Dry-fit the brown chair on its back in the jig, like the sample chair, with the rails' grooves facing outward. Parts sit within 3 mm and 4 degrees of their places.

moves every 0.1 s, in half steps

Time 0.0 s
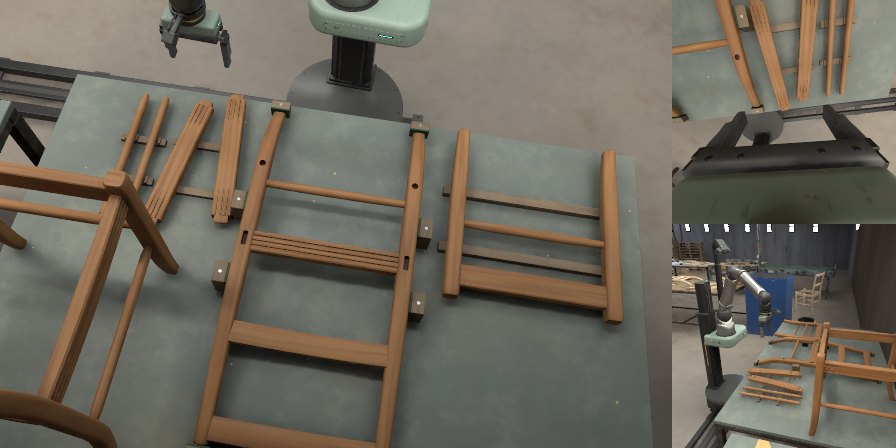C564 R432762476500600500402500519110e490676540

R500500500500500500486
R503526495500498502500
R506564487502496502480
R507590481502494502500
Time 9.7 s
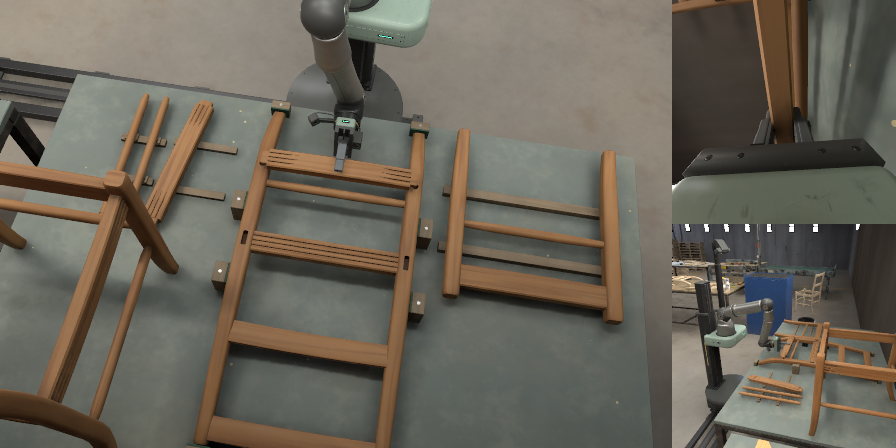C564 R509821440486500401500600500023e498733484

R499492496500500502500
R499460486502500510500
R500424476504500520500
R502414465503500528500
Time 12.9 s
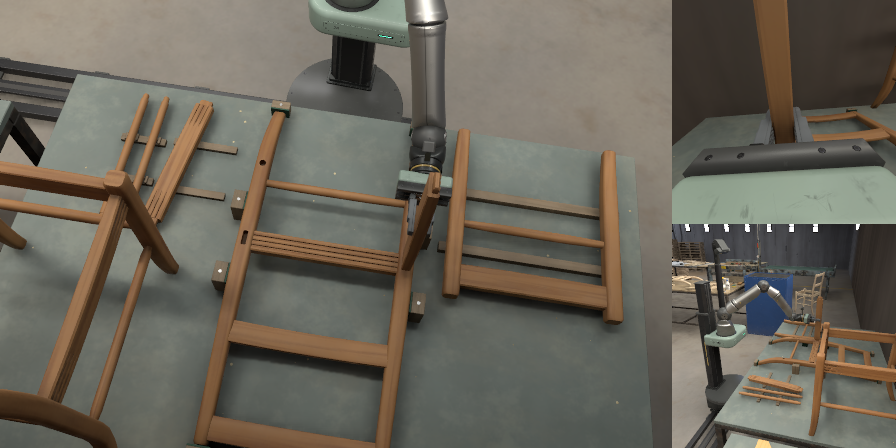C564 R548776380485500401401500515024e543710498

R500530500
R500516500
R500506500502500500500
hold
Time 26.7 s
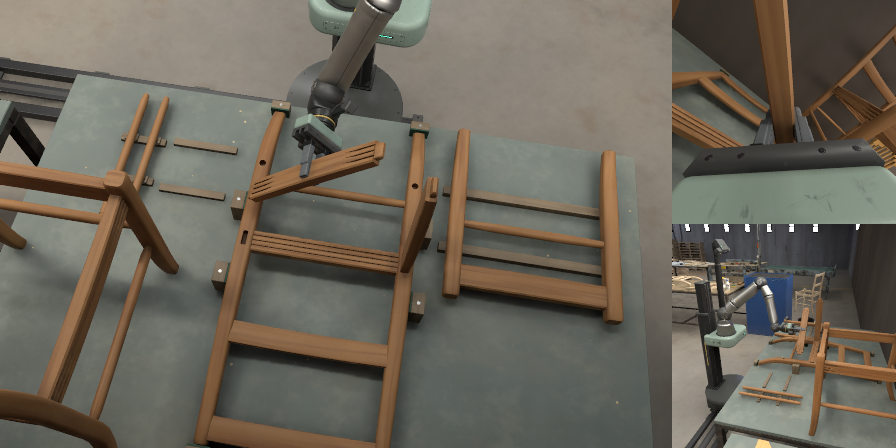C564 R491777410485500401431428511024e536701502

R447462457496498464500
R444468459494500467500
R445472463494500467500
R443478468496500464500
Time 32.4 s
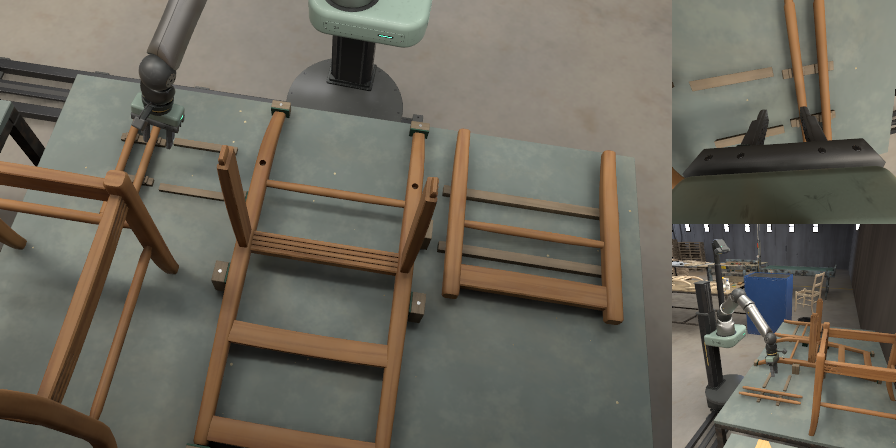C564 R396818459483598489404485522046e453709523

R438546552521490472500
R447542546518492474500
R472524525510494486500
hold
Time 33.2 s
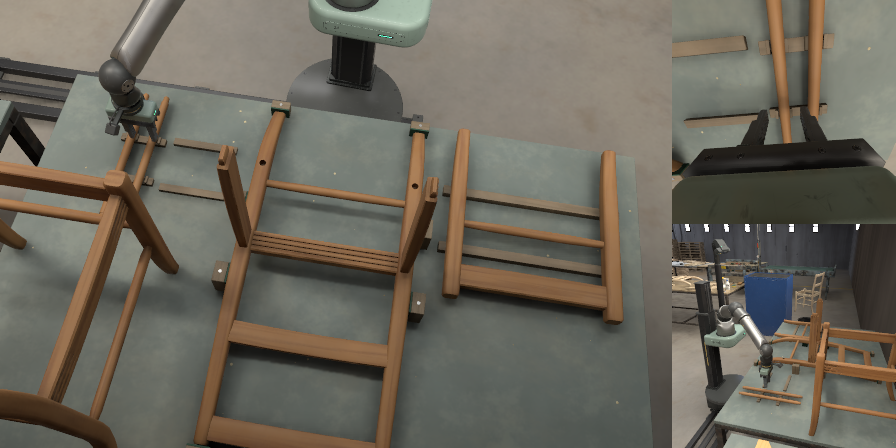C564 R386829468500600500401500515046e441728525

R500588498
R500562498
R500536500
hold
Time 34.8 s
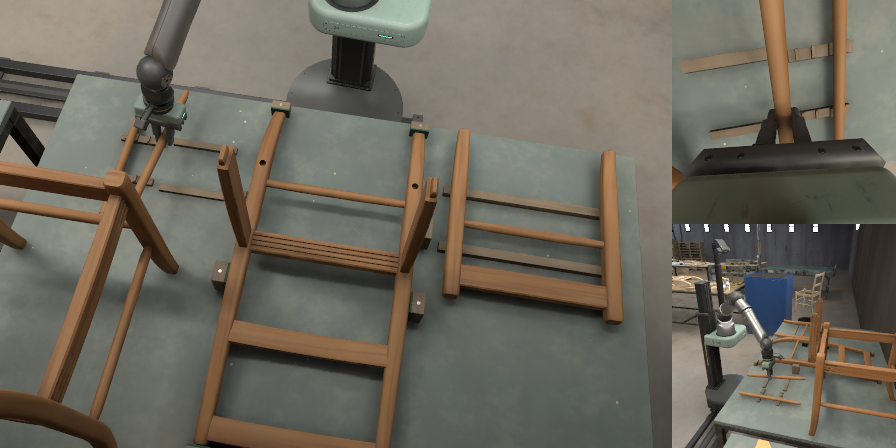C564 R402824463488598486403492522019e452708526

R589442478477506510500
R592444479477504510500
R594446481477502510500
R594448481475502509500
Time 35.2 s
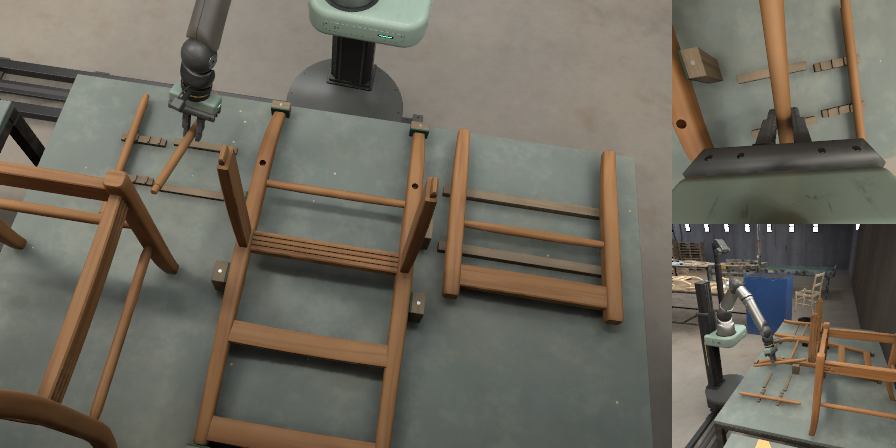C564 R422812459479593470405488528019e468691529

R594452479475500507500
R596452479475498507500
R598452478475498507500
R598452480475498507500
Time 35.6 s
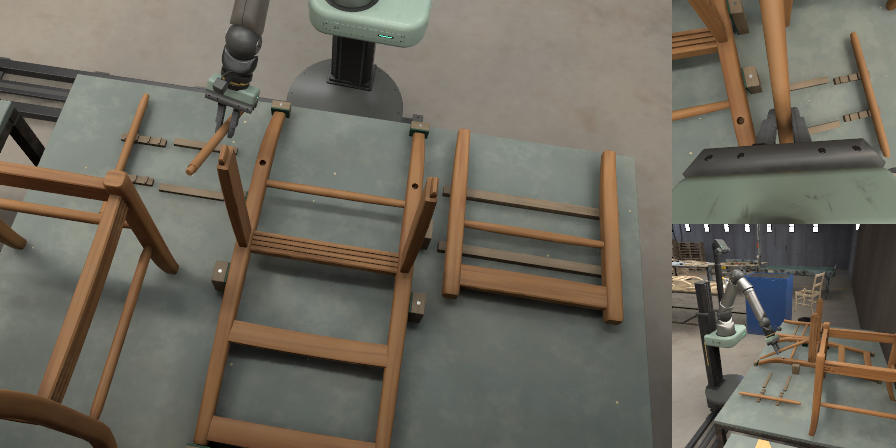C564 R443801454474584452405488530019e486681532

R598454480474496505500
R600454480474494505500
R600454480476494504500
R602454480476494504500
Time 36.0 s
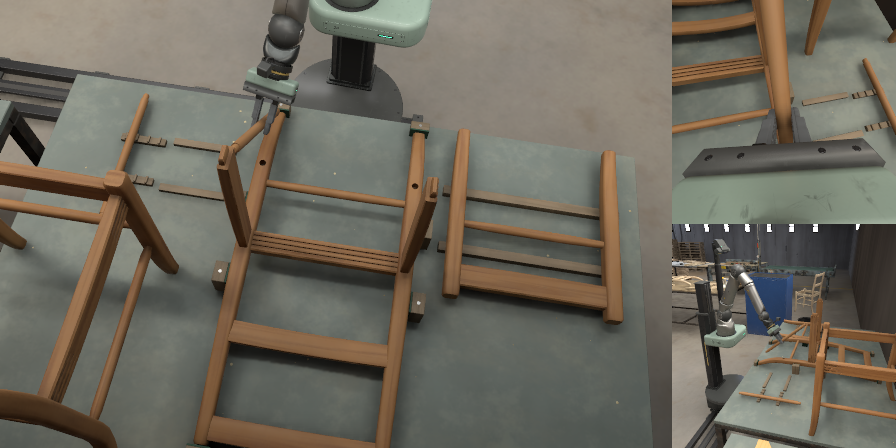C564 R465791450474572436405490528019e502675536

R600456480474494503500
R600458480474492503500
R602458480474490503500
R604458479474490503500
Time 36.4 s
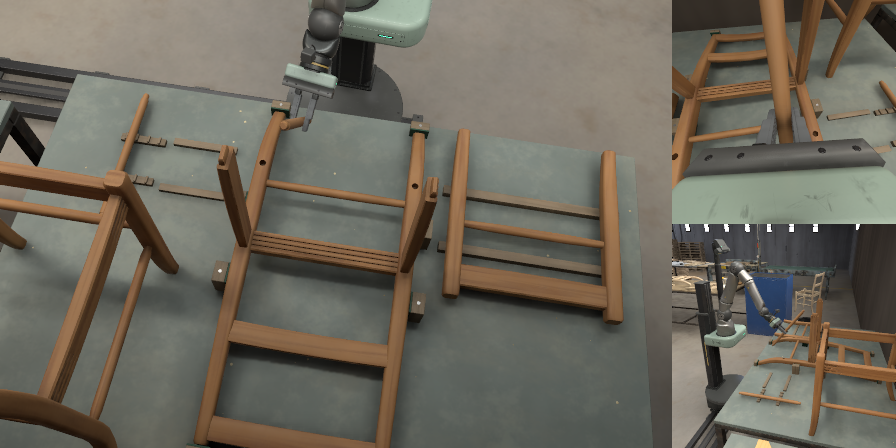C564 R487781445476558422403493525019e512672540

R606460479474488503500
R606462479474488501500
R606466479474488501500
R608470478474486501500
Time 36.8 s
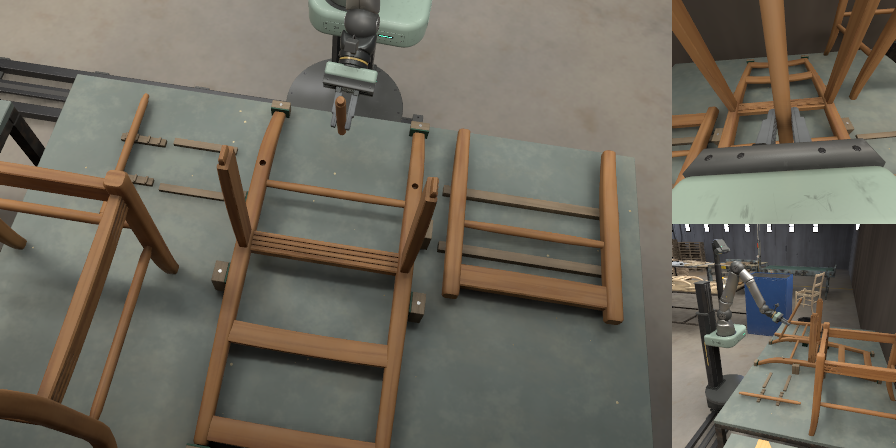C564 R511773441482541410402496517019e518672541

R608474478474484501500
R610480478471484499500
R611490476471482499500
R611504476471480499500
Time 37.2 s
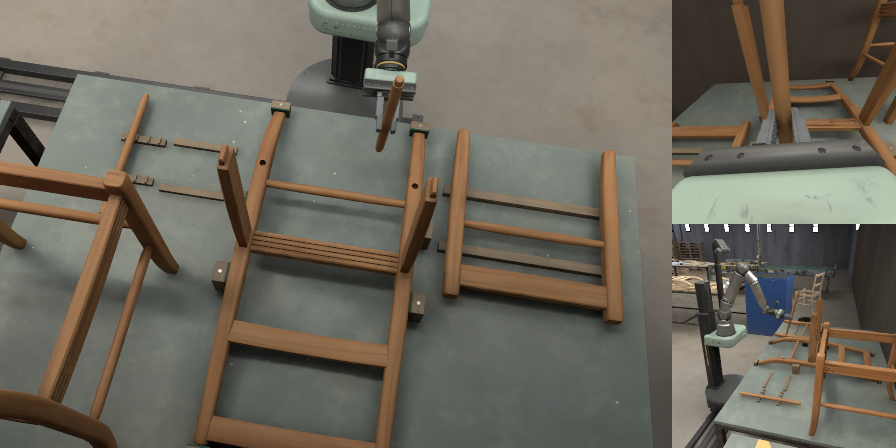C564 R535768436494521402400499506019e525676532

R606520477471478497500e550554418
R595538477471478497500
R566552484480484500500
R533558492490492500500
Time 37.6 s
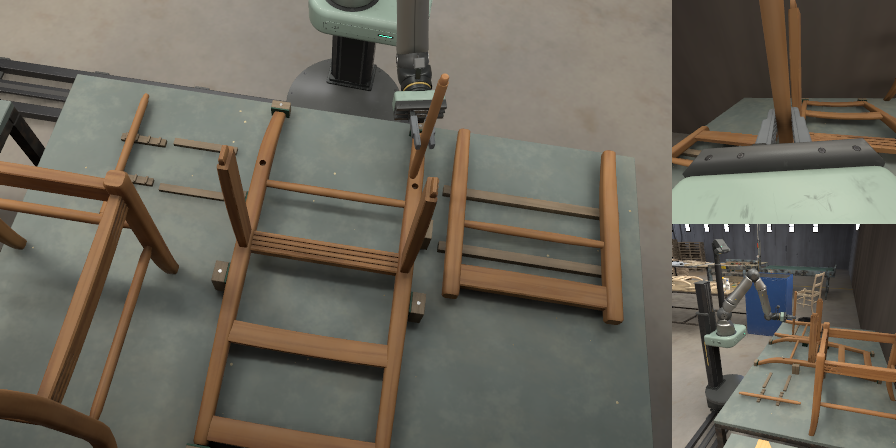C564 R555776431508502400400500492019e536689514

R512536498496496499500
R502512500
hold
hold
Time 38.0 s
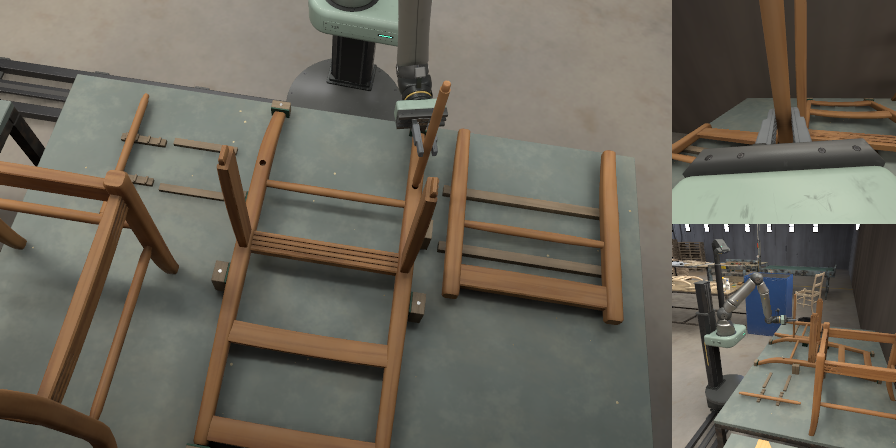C564 R556781431510500401401500490019e537694509

R498514500
R498528500
R500534500
R500532500502500502500
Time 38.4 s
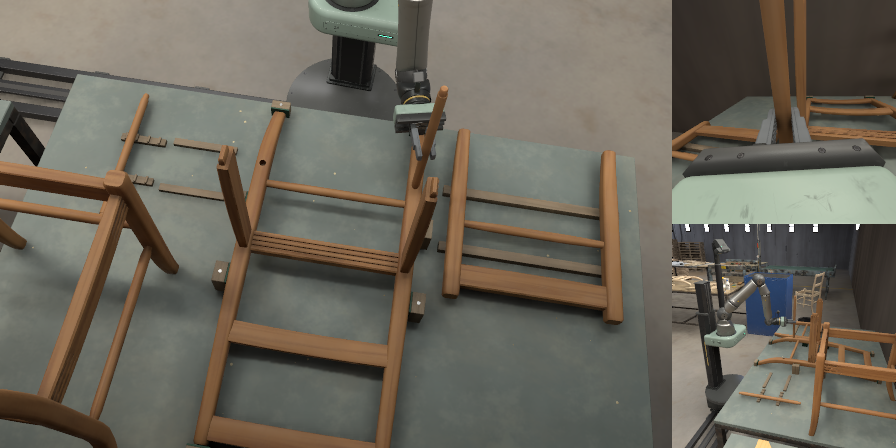C564 R556786431510500401401500490019e539698506

R500518500
hold
hold
R500508500502500502526
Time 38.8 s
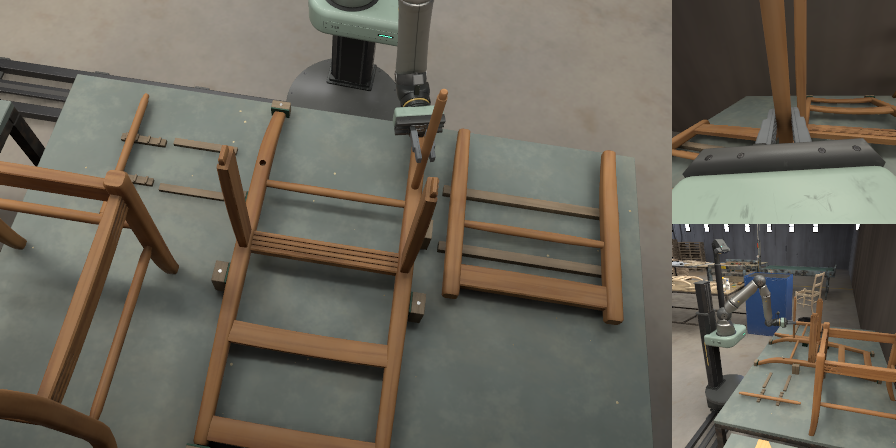C564 R556787431510499401401500490019e539699505

hold
hold
hold
R497500507
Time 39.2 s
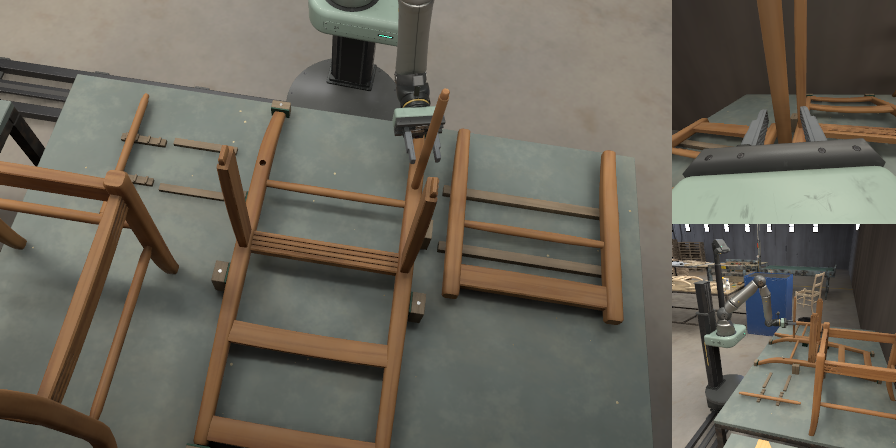C564 R556788431510500401401499490045e539699505

R482498536502502500500
R460498562506506501500
R427504548513512504500
R402514518517518505500
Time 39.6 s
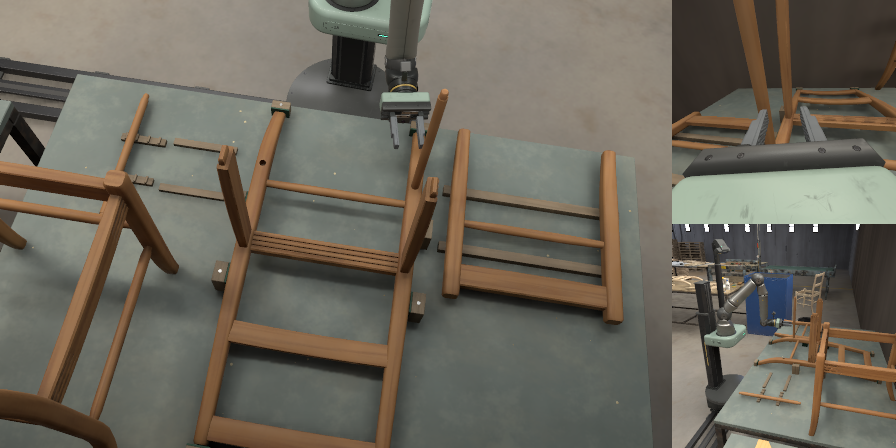C564 R544789440504507400400498496045e536695507

R391518501521522506500
R389520502523522506500
R389520502523520506500
R388522500525520506500
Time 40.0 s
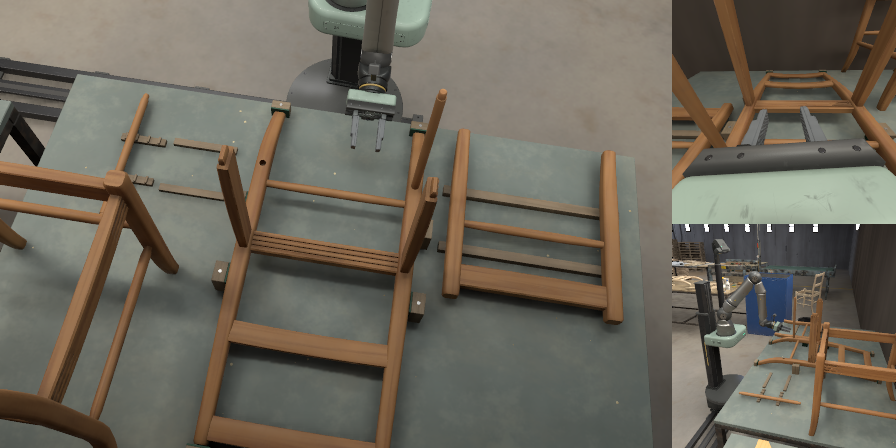C564 R520793441488524404401493511045e527690511

R390522500527520505500
R390522500527518503500
R392522499529518503500
R390522500531518503500
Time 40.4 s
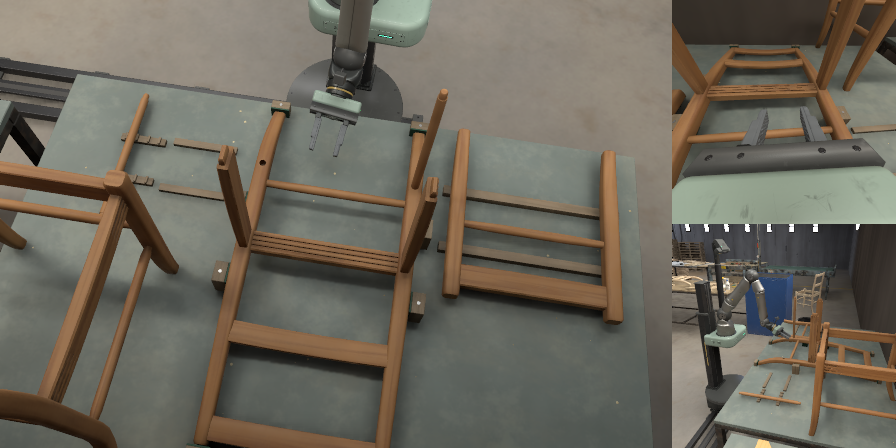C564 R496798440474543414404487523045e518686515

R392522499531516501500
R392522501530514499500
R393522503530514499500
R395520503530512499500
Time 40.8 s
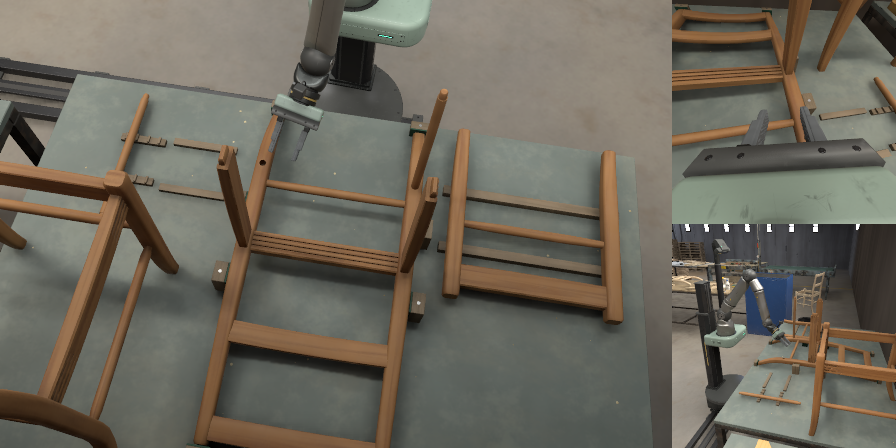C564 R472803441466561429406481529045e510685517

R395520503532510496500
R394518507531510494500
R396518509530508495500
R396518511527506493500
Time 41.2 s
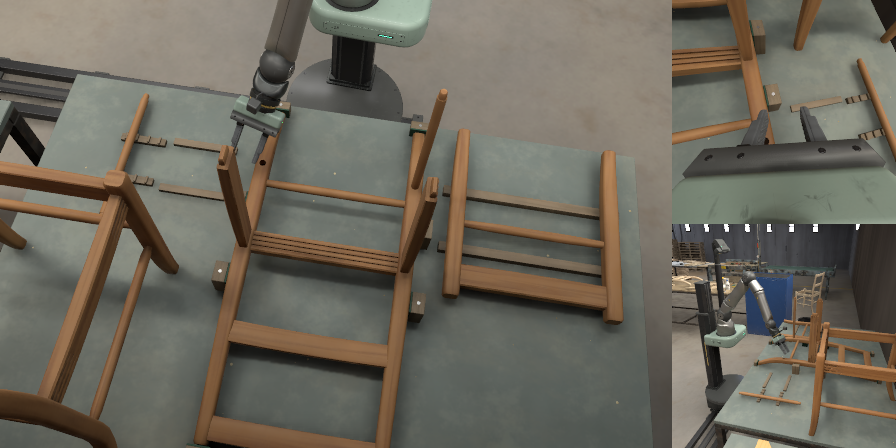C564 R449807442465577447407478530045e501687516

R397518513527504491500
R397516517527504491500
R398516518527504491500
R400518520525502489500
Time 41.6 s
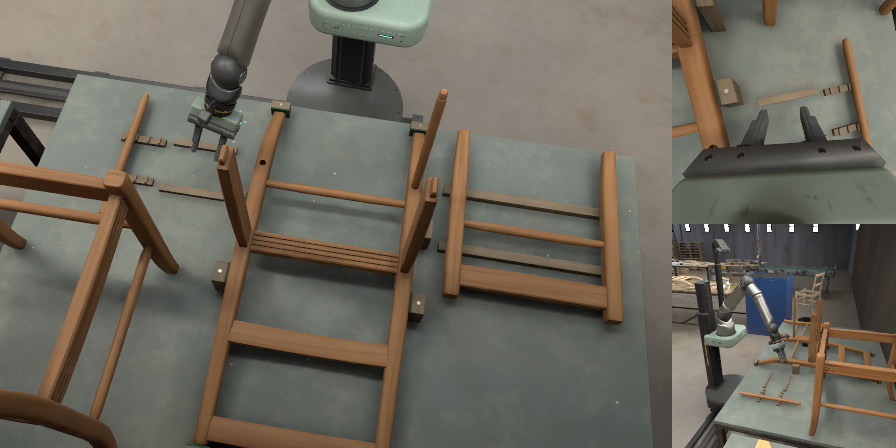C564 R426811446469588465407479529045e485692516

R401518524523500490500
R399518526522500488500
R404520530522498486500
R402522534520496486500
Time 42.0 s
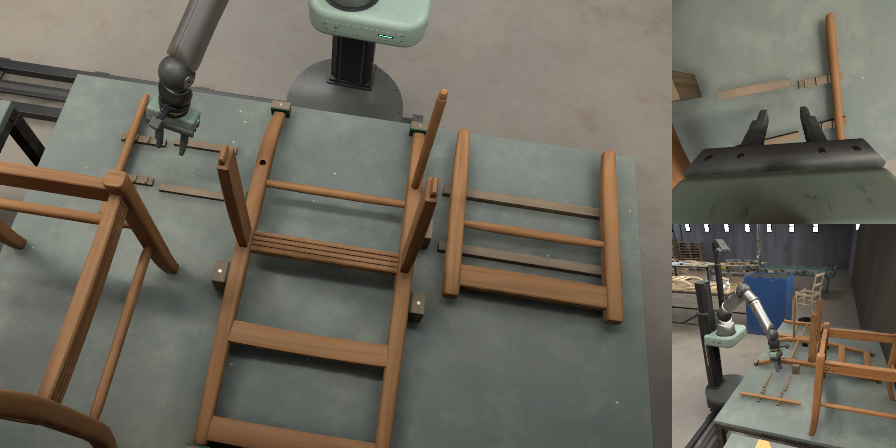C564 R405815452479596480404484524045e467702517

R407522537518496487500
R407526539518496487500
R410528543518496485500
R413532548515494483500
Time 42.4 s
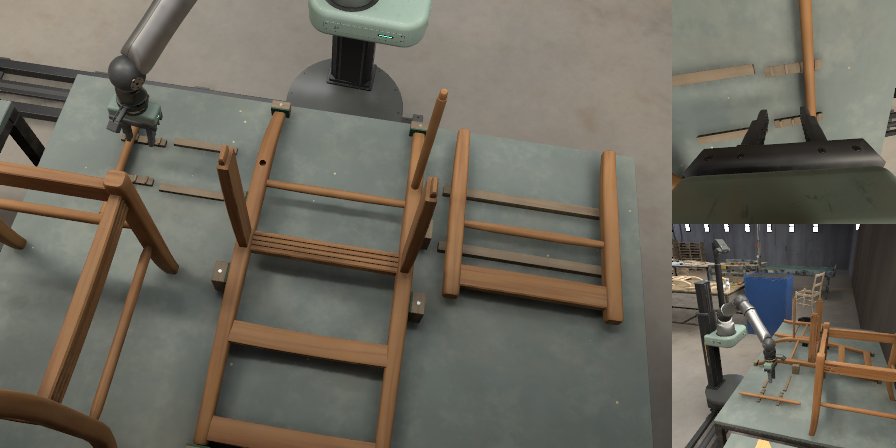C564 R385821461491599493402492519045e451717519

R418534551513492483500
R426534550512494486500
R455522531508496490500
R483506509
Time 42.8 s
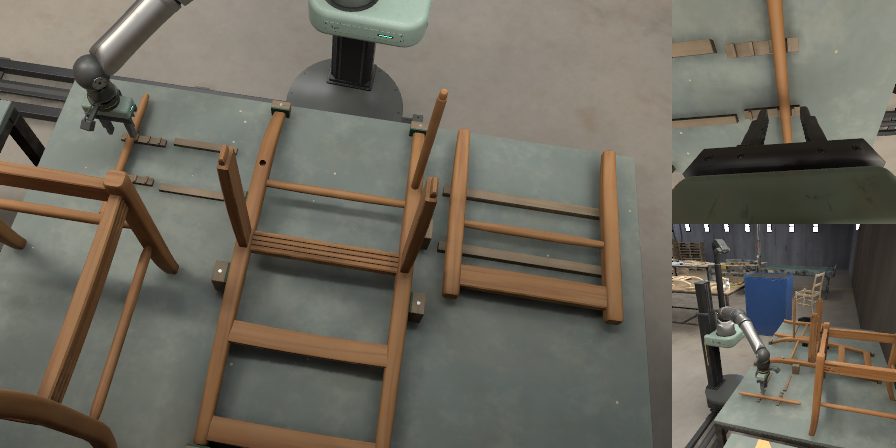C564 R372826470501600500401500515045e440737521

hold
hold
R500542500
R502584500
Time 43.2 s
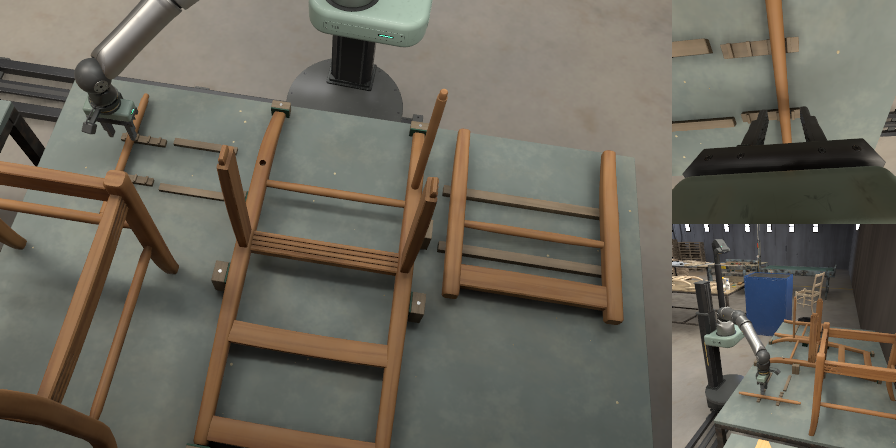C564 R372832470500600500401500515045e440739521

R502588500
R500562498498500502500
R498534498
R500512500
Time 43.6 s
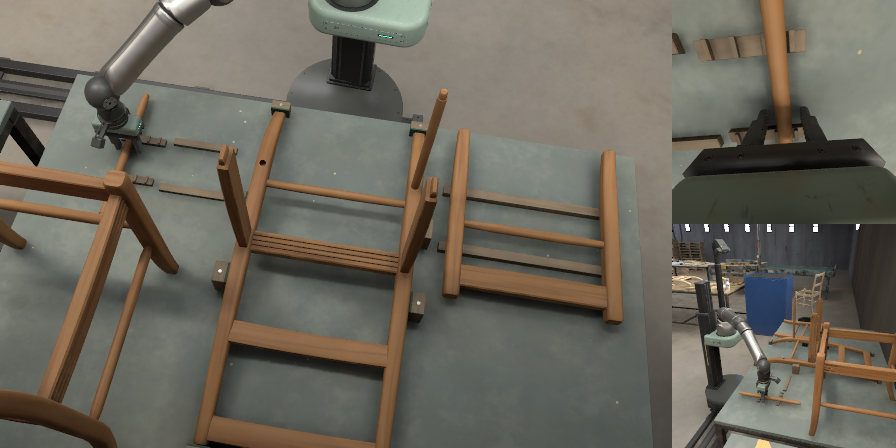C564 R372844469499600500401499515045e438748519

hold
R500500500500500500460
R500500500500500500460
R500500500500500500460
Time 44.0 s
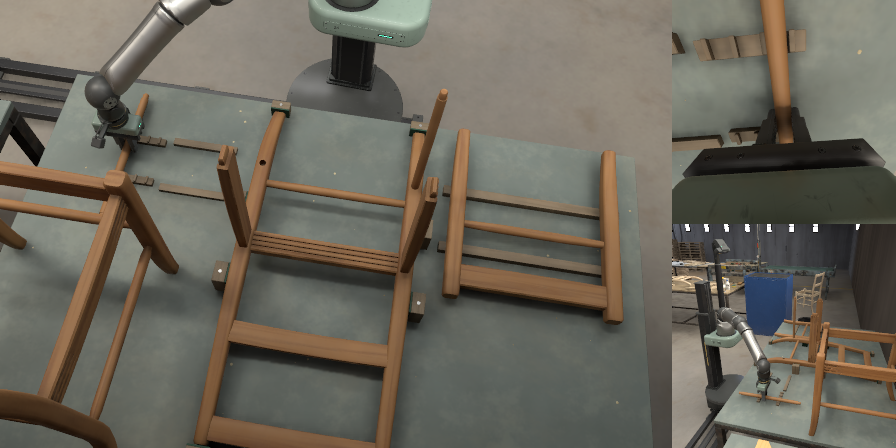C564 R372844470499600500401499515019e438748519

R500498500500500500480
R502492498500502500500
R510460488494504503500
R520426474487506508500
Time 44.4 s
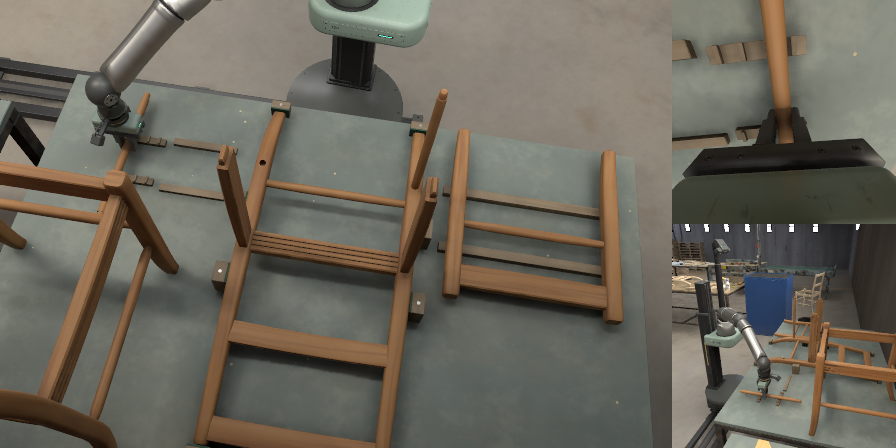C564 R373838468497600497401498517019e439744520

R535414459480510514500
R552430448474514515500
R565440446473514517500
R572446448471512517500
